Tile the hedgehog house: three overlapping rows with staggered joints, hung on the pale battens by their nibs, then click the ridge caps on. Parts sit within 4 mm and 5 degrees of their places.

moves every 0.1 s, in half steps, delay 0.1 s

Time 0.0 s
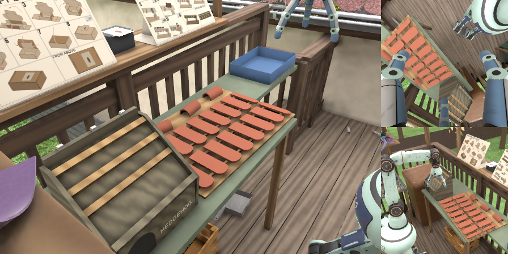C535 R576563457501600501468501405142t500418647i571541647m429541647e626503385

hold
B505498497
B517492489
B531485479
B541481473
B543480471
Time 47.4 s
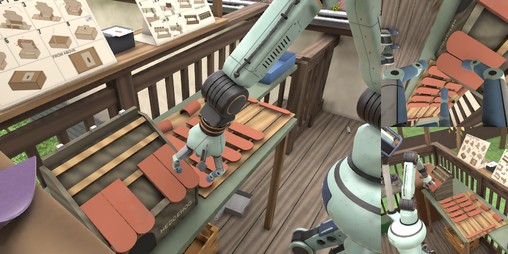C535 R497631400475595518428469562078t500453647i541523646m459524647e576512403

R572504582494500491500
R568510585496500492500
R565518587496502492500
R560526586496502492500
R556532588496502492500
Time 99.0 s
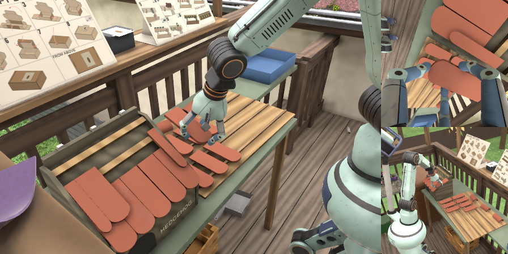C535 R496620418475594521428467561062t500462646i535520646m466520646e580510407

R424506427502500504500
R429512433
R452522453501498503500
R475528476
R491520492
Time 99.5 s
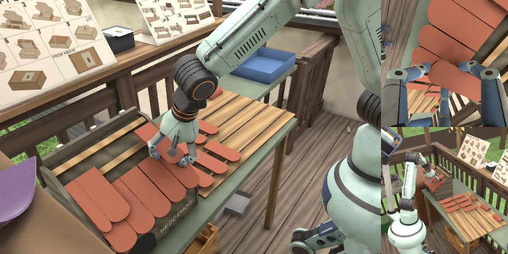C535 R479623402473594523429465561062t500462646i535520646m466520646e568516402

hold
hold
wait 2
Ri478491493m521491493
hold
hold
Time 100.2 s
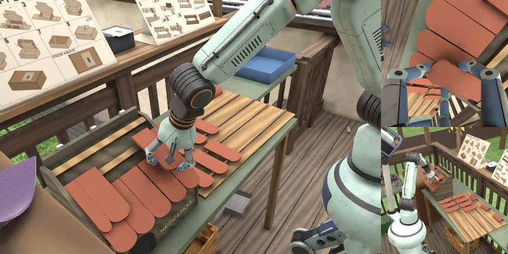C535 R478626401472593522429464560062t500462646i535520646m466520646e566518401

R495508504
R491518506502498501500
R492520509
R493518510499498502500
R500512507
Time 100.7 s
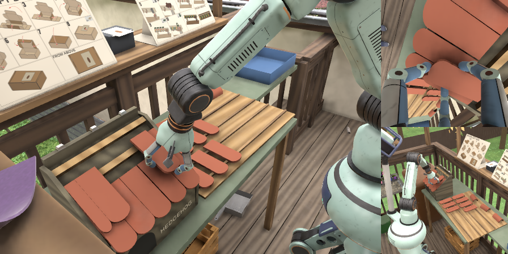C535 R476629402472593523428464559062t500462646i535520646m466520646e564519401

R506508506t500510498i483493496m517494496
Rt500503499i494498499m506498499
Rt500499500i501501500m499500500
Rt500497500i502501500m497501500
Rt500495500i503502500m495502500
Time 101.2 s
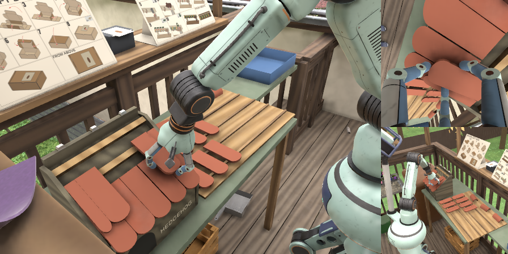C535 R477631403471593522428464559065t500461646i537521647m466521646e563519402

Rt500493500i504503500m493503500
Rm492504500
R500500500i501501500
Rm494503501
hold
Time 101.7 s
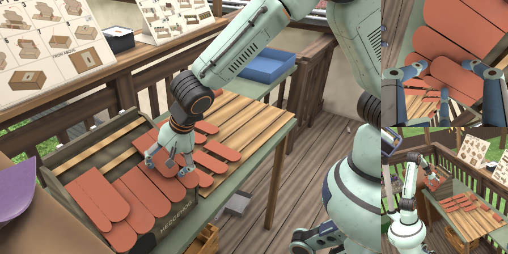C535 R477630403471593522428464559078t500453646i541523647m459524646e563519402

hold
R508484496
R519466493
R541458511498500496500m502499500
R560464536496502495500
R572474561494502494500m503498500
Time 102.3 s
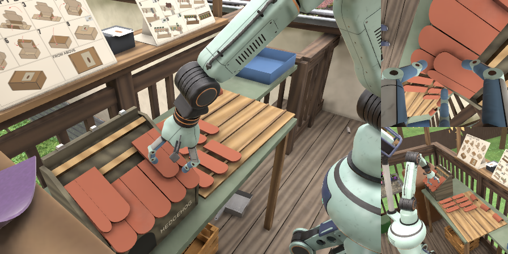C535 R481625403472594522428465559080t500453646i540523647m457525647e569516403

R575486575494502491500
R570498583492502490500
R561508589492502490500
R550520594494502491500
R539530596494502491500
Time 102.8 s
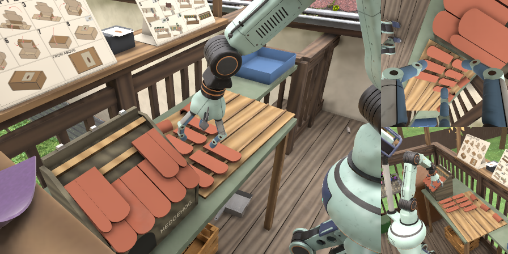C535 R501622424479596516427474563077t500453646i540523647m459523647e583509410

R526540597494502491500
R516548598496502492500
R510554596497502493500
R509554595497500493500
R509556595496500492500
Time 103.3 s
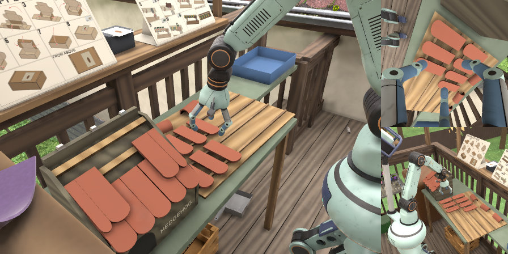C535 R508633450486599510426483565077t500453646i540523647m459523647e577513419

R507556597496502492500
R507556597496502492500
R507556594496502495500
R507556594496502495500
R507556597497502493500
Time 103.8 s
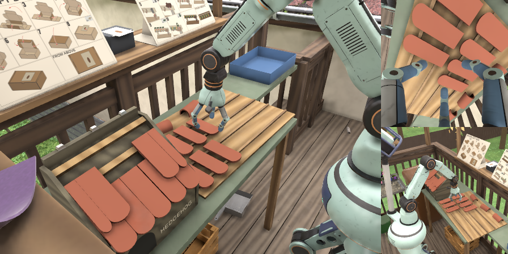C535 R511649476493600505426492567077t500453646i540523647m459523647e565525436

R507554594497502493500
R507552589496500495500
R505542571496500495500
R504528548
R502514523
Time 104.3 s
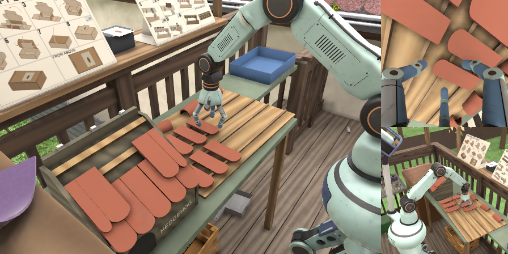C535 R513663500499600500426500568077t500453646i540523647m459523647e559542453

hold
hold
hold
hold
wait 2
R501516503
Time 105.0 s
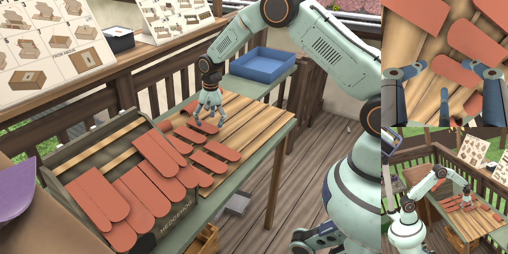C535 R513665503500600500426499568077t500453646i540523647m459523647e558544455

R502532504
R502538504498500499500
R502538501t500506501i495497500m505497500
R500530500t500501500i498499499m502499499
R500524500t500507499i491495498m509495498
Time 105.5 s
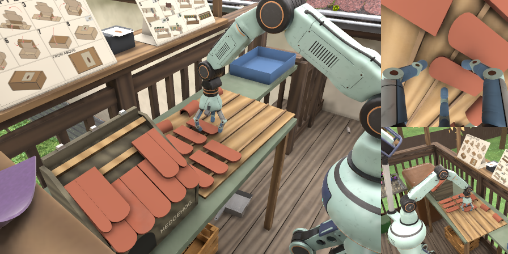C535 R514672503500600500426500568075t500454646i540523647m460523647e556549457

R500512500t500505500i496497500m505498500
Ri501500500m504498500
Rt500503500i495498500m505498500
Rt500508498i486493497m513493497
R500498500t500514496i479488494m520488494
R500480500i479489493m520488493
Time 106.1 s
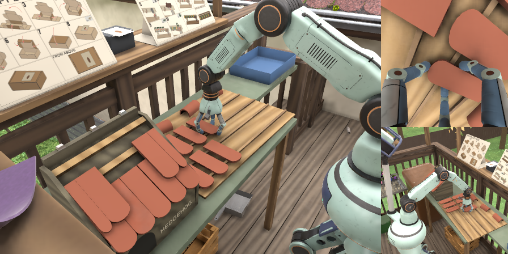C535 R514675503500600500426500568063t500461646i535520646m466520646e556551458

R499458497i480490494m520490494
R499436480503500502500
R496426459505500503500
R492426432506498506500
R491438412506498509500
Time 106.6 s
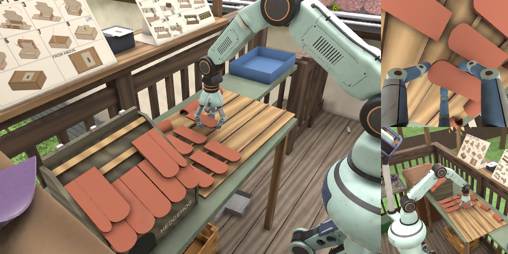C535 R513663499499600502426498568062t500461646i534520646m466519646e559541452

R491444405506498509500
R491444405507498507500
R491444405507498507500
R491444405506500509500
R491444405506500509500
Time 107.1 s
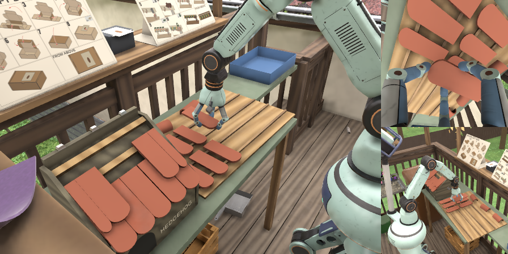C535 R510647474491599509426487566062t500461646i534520646m466519646e567523434

R491444405508498510500m521492493
R490446404508498510500
R490446404506498509500
R489448406507498507500i479491494
R484450405507498507500
